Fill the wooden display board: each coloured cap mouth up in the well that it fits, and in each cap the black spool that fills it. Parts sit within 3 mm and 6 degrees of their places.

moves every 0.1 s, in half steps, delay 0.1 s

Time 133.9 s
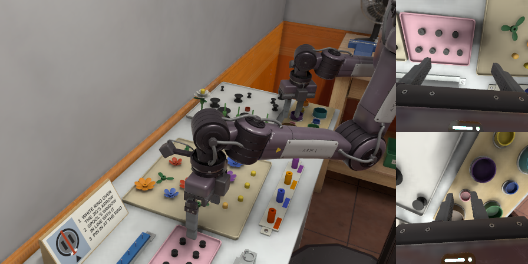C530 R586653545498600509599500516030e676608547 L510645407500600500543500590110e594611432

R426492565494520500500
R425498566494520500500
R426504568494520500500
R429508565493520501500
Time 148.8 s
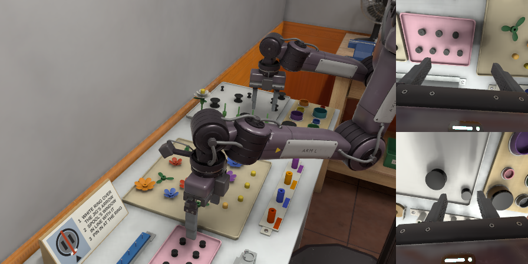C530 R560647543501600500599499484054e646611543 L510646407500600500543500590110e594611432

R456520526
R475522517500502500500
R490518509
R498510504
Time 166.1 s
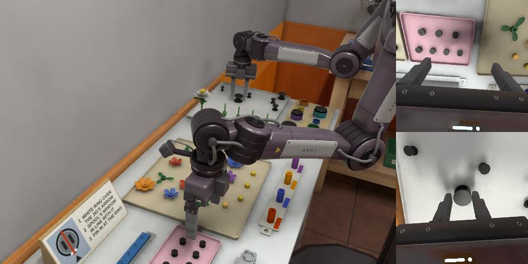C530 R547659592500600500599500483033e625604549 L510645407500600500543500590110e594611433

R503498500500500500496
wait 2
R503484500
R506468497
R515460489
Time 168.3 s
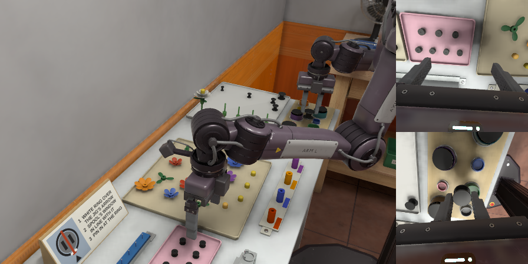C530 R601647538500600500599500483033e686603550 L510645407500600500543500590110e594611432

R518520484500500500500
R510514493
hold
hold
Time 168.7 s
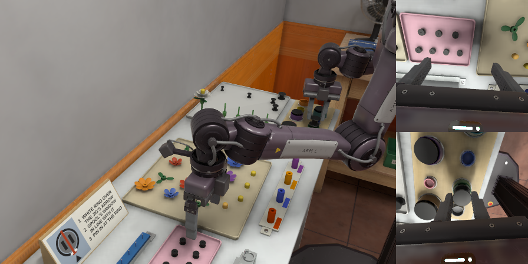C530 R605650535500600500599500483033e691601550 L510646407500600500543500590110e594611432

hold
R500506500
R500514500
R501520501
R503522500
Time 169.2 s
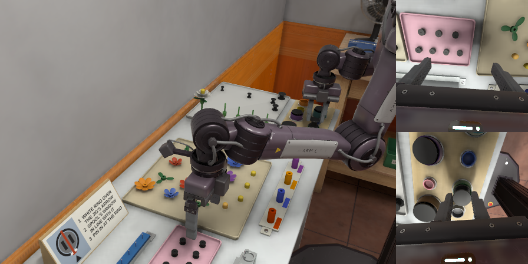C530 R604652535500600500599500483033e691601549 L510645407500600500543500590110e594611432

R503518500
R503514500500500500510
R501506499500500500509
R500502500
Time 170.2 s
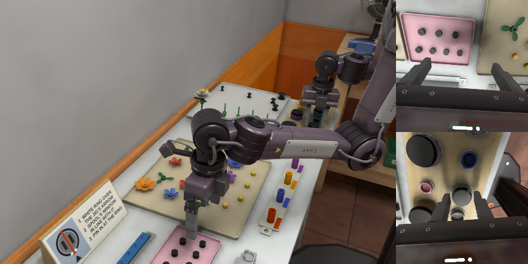C530 R605656535500600500599500483042e691602546 L510645407500600500543500590110e594611432

R503468503
R498462515
R496466534
R489474562
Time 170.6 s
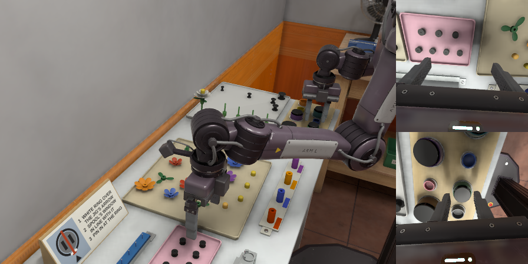C530 R604651536500600500599500483042e691602549 L510645407500600500543500590110e594611432

R484484583
R482494595
R482500601
R481502604
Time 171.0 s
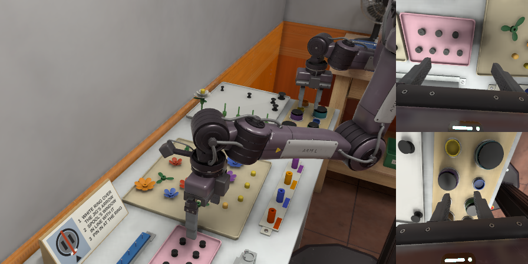C530 R600647556500600500599500483042e684606541 L510645407500600500543500590110e594611432

R480502605
R481504604
R481504604
R482504601
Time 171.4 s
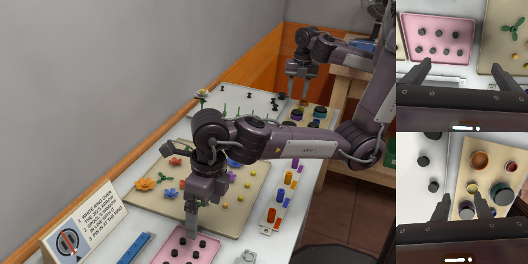C530 R596648576500600499599500483042e674609540 L510645407500600500543500590110e594611432

R483508594
R485514579
R489518562
R494520541
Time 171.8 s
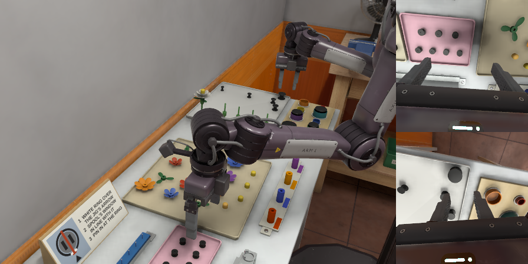C530 R592650596500600499599500483042e661611543 L510645407500600500543500590110e594611433

R498520521
R500514508
hold
hold
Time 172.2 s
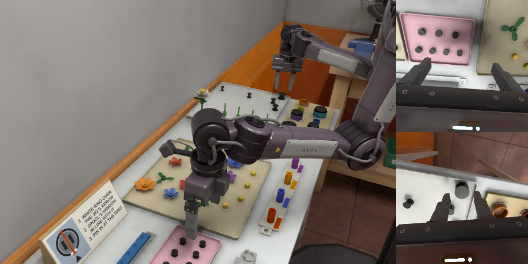C530 R591654602500600500599500483042e656611544 L510645407500600500543500590110e594611433

hold
R503510500
R504522499
R503524497
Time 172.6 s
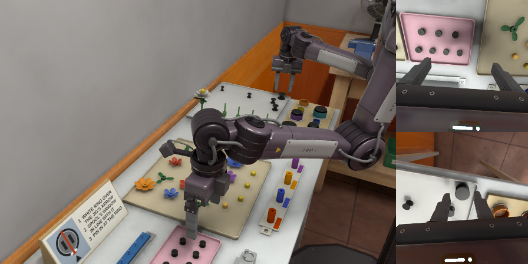C530 R591656602500600500599500483042e656611543 L510645407500600500543500590110e594611433

R503518500500500500485
R503510500
hold
R500500500
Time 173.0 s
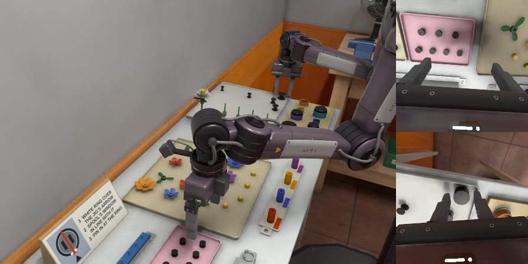C530 R591659602500600500599500483042e655612542 L510645407500600500543500590110e594611432

hold
hold
R503500500500500500496
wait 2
R503484500
R504468499
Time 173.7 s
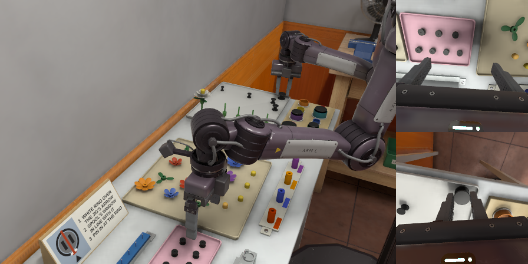C530 R591660602500600500599500483029e655612542 L510645407500600500543500590110e594611433

R510462491
R521466481
R534470466
R547474454
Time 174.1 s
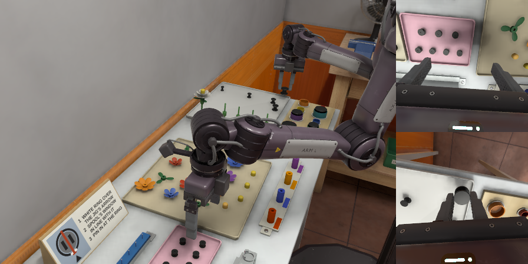C530 R593652600500600500599500483029e659611543 L510645407500600500543500590110e594611433

R553478448
R552486450
R543496458500500500500
R534506466
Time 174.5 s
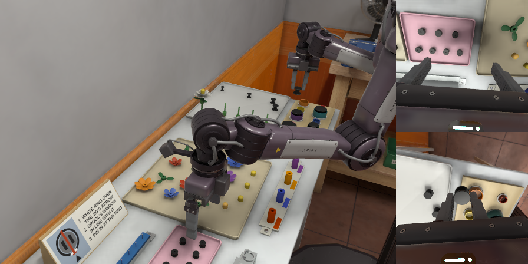C530 R604648589500600500599500483029e672610537 L510645407500600500543500590110e594611433

R524514478
R512516489
R506510497
hold
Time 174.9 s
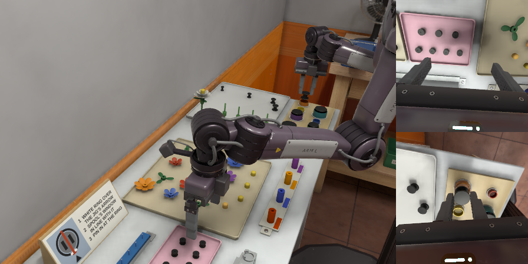C530 R609650584500600500599500483029e678609532 L510645407500600500543500590110e594611432

hold
hold
R501506499
R500514500
R501520501
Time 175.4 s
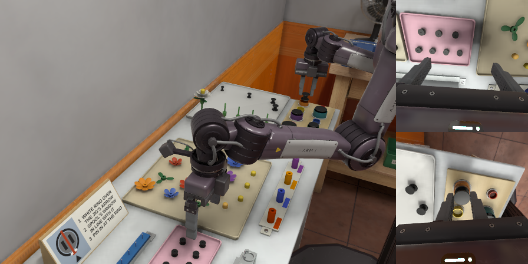C530 R609651584500600500599500483029e678609531 L510645407500600500543500590110e594611432

R501522501
R501518499
R501512499500500500510
R503506500500500500509
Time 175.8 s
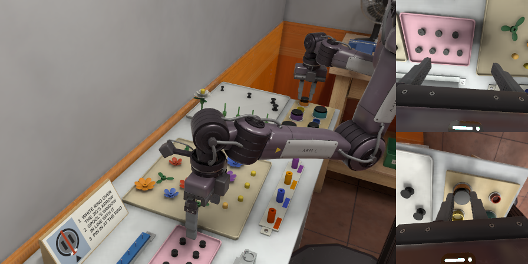C530 R609656584500600500599500483029e676609529 L510645407500600500543500590110e594611432

hold
hold
hold
hold
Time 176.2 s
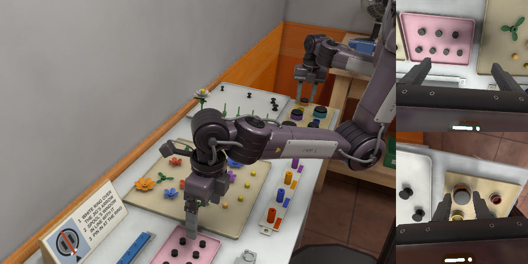C530 R609657584500600500599500483038e676609529 L510645407500600500543500590110e594611432

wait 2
R501484499
R500470497
R492464488500498500500
R478466476500494500500
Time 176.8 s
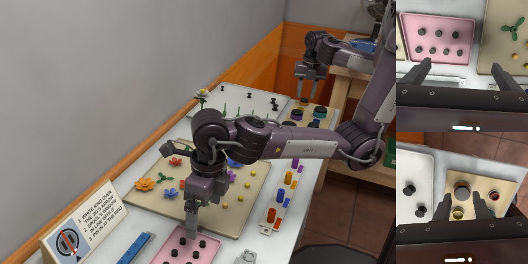C530 R608652584500600500599500483038e677609530 L510645407500600500543500590110e594611432

R461474457499486501500
R446484438499480501500
R437492428500476500500
R432498424500474500500
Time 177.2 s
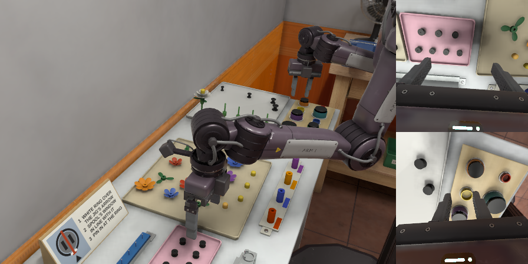C530 R598648573500600500600500495038e678609536 L510645407500600500543500590110e594611432

R432502424500474500500
R431502425499476501500
R430502423499476501500
R431502422499474501500
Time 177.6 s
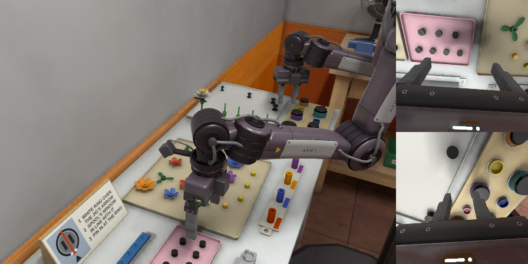C530 R583648556500600500599499514038e670610542 L510645407500600500543500590110e594611432

R434506425499474501500
R438508429499476501500
R447512443500480503500
R458518454500486503500
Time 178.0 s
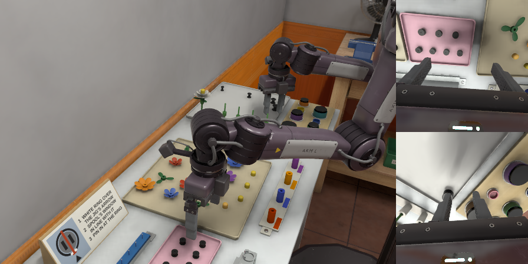C530 R569650540500600500595499532038e657611542 L510646407500600500543500590110e594611432

R476522471499492501500
R489520485
R496512496
hold
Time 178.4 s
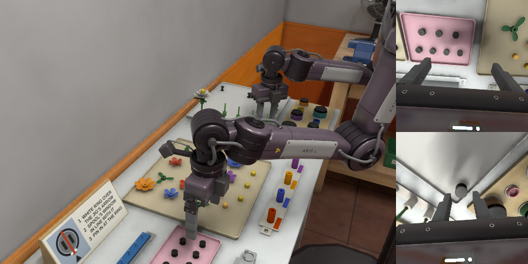C530 R563655535500600500593500537038e652612539 L510646407500600500543500590110e594611433

hold
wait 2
R503512500
R503524503
R503524503
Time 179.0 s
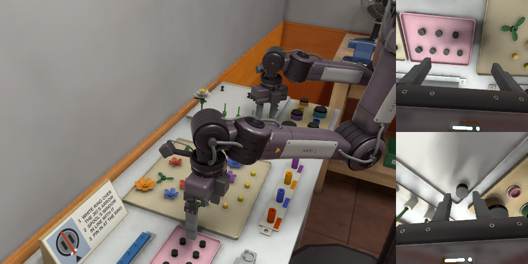C530 R563656535500600500593500537038e652612539 L510646407500600500543500590110e594611433

R501516501500500500485
R503510500
R503504500
hold
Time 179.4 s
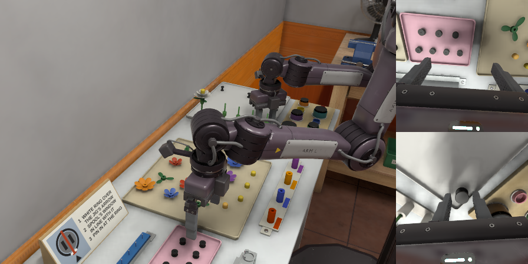C530 R563660535500600500593500537033e652612537 L510646407500600500543500590110e594611432

hold
R503500500500500500496
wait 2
R501484501
R503466500
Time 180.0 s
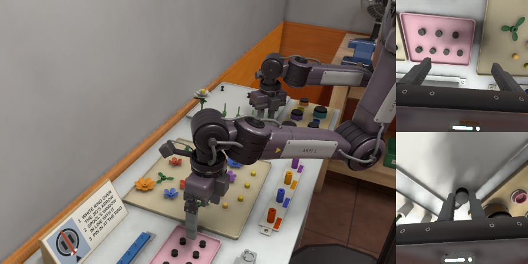C530 R563660535500600500593500537025e652612537 L510646407500600500543500590110e594611432

R511450498
R524440494500502500500
R546444485500506500500
R568456476500512500500
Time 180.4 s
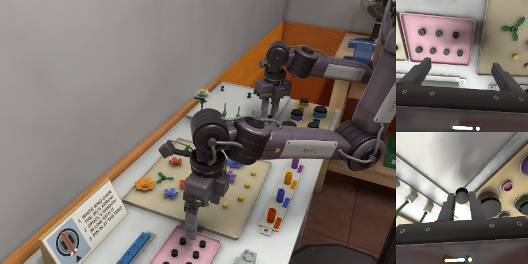C530 R567649534500600500593500536025e653612541 L510646407500600500543500590110e594611432

R583472470500514500500
R592486467500514500500
R591500468500514500500
R583512470499514499500
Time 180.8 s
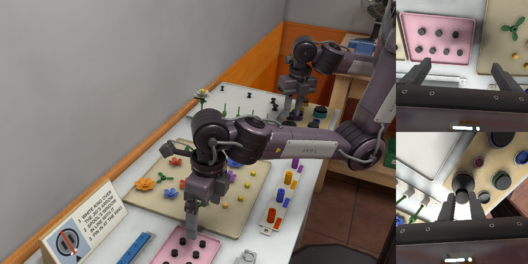C530 R585644527499600501597501526025e666610549 L510646407500600500543500590110e594611433

R568524476499512499500
R549530482500508500500
R529532490500504500500
R514528495
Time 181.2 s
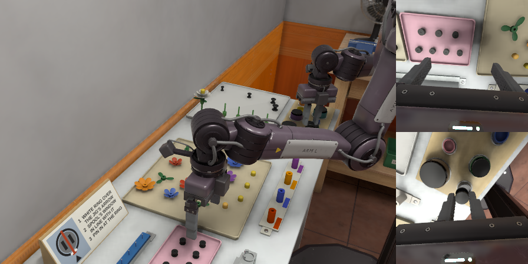C530 R598649522500600500598500518025e679605554 L510645407500600500543500590110e594611432

R506516497
R503504500
hold
hold
R501506499
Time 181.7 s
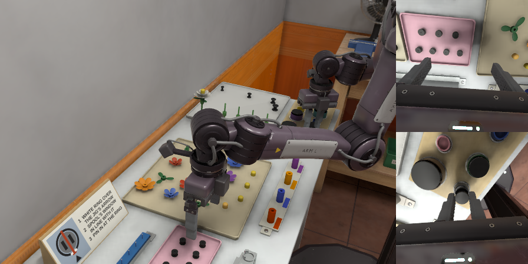C530 R598652522500600500598500518025e681605553 L510646407500600500543500590110e594611432

R501512499
R501516499
R501518501
R501516501
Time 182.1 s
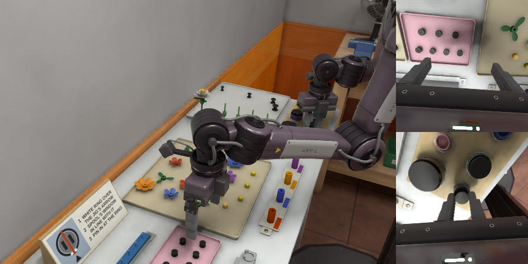C530 R598655521500600500598500518025e681605551 L510646407500600500543500590110e594611432

R503510500500500500510
R503506500500500500509
hold
hold
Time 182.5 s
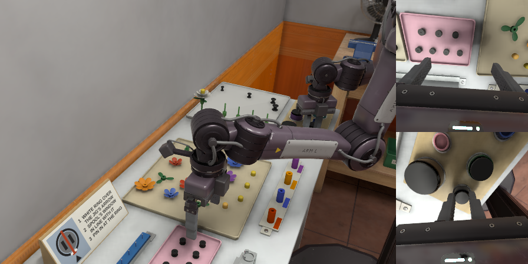C530 R598657521500600500598500518032e682605550 L510646407500600500543500590110e594611432

hold
hold
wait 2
R503484500
R501468504
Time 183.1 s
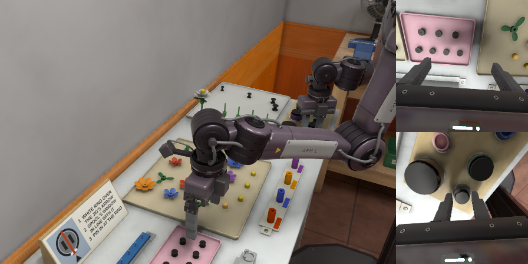C530 R598657521500600500598500518034e682605550 L510646407500600500543500590110e594611432

R496462517
R490466534500502500500
R482474560500504500500
R475484582500504500500
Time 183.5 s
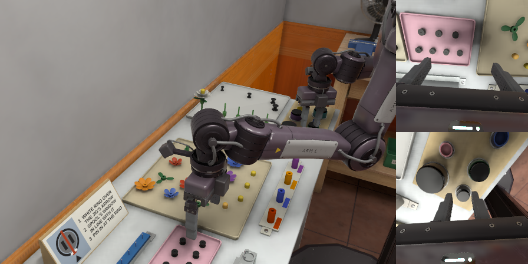C530 R597650525500600500598500517034e681605552 L510646407500600500543500590110e594611432

R472494594500504500500
R469500599500506500500
R469502602500506500500
R469504602501506501500
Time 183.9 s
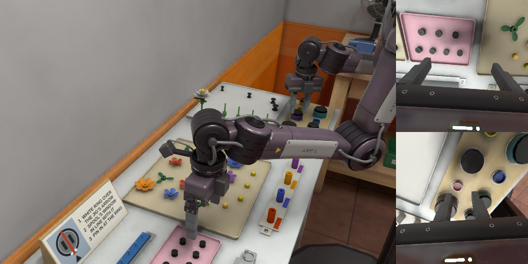C530 R590648545500600500599500514034e677608545 L510645407500600500543500590110e594611432

R469506599503506500500
R470508595501506499500
R475514580500504500500
R482520560
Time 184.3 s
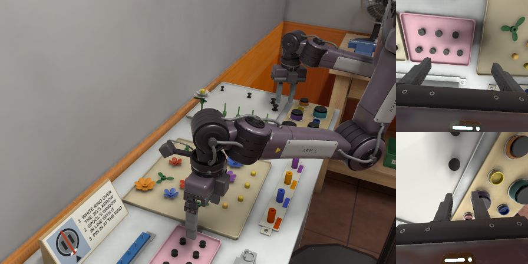C530 R583650569501600499600500509034e664611541 L510645407500600500543500590110e594611432

R490522539501502501500
R495520521
R500512508
hold
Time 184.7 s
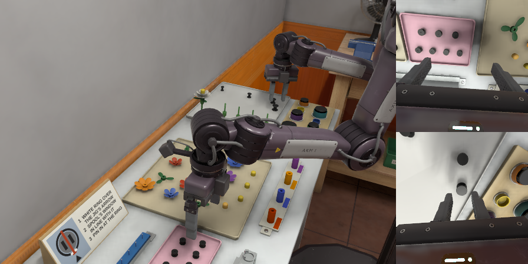C530 R580655576500600499600500508034e660612540 L510645407500600500543500590110e594611433

hold
hold
R503512500
R503524500
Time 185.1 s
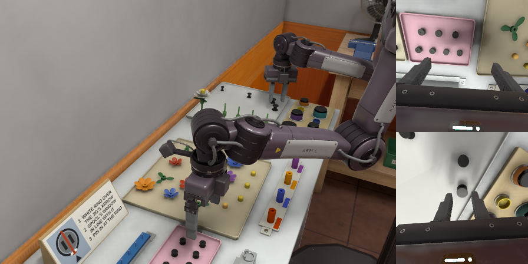C530 R580655576500600500600500508034e660612540 L510646407500600500543500590110e594611433

R501524499
R501518499500500500486
R503512500
R501506501
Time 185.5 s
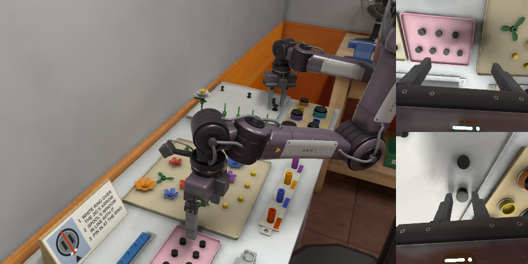C530 R580660576500600500600500508034e659612538 L510646407500600500543500590110e594611433

hold
hold
R503498500
hold
hold
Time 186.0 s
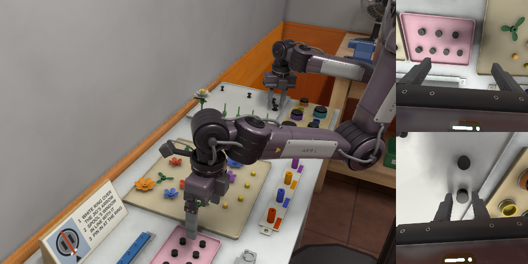C530 R580661576500600500600500508029e659612538 L510645407500600500543500590110e594611433

R503500500500500500496
hold
hold
R503484500
R504468499
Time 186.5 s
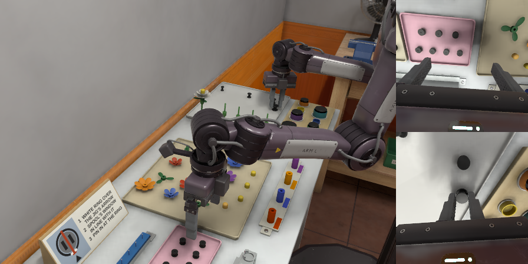C530 R580660576500600500600500508022e659612538 L510646407500600500543500590110e594611433

R517460495501502501500
R536462492500504500500
R562468484500508500500
R579474479500510500500
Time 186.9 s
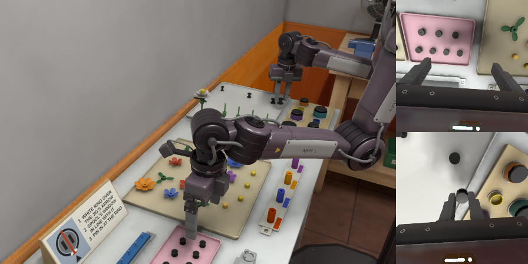C530 R587651574500600500600500505022e668611540 L510646407500600500543500590110e594611433

R577486478500510500500
R564500481499508499500
R544512489499506499500
R523518495
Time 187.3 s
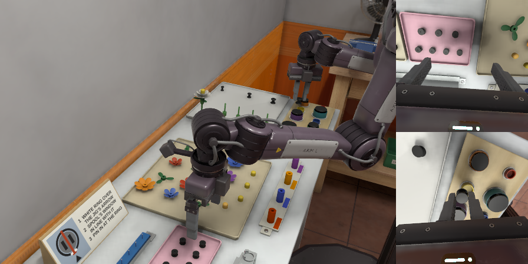C530 R601650570500600500600500499022e679608536 L510645407500600500543500590110e594611433

R509514498
hold
hold
hold
R503506500
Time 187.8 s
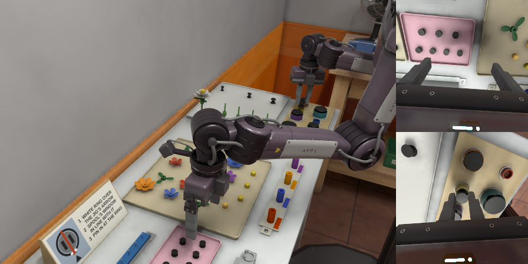C530 R602653570500600500600500498022e681608533 L510645407500600500543500590110e594611432

R501512501
R501516501
R501516501
R503514500
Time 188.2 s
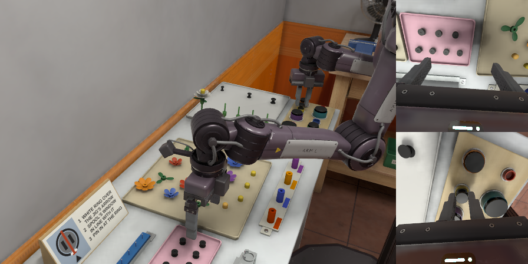C530 R602655570500600500600500498022e681608532 L510645407500600500543500590110e594611432

R503512500501500501510
R503506500500500500509
hold
R501500501
